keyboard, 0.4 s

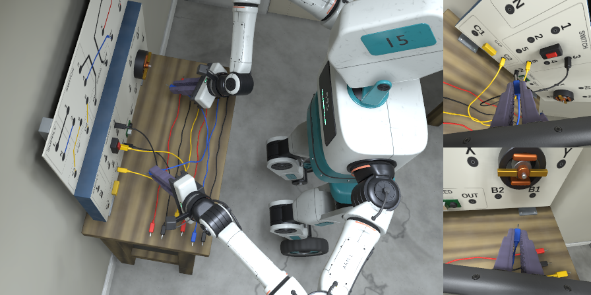R -37 1352 696, -66 69 29, 40 0 92, 12. L -80 1270 394, -58 55 60, -24 -82 52, 12. Camera 1464, 7 93 35, 100 -7 0

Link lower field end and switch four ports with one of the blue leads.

R> a48 s11 q10 x12 L> a40 r11 w61 i9 e12 j6 x12
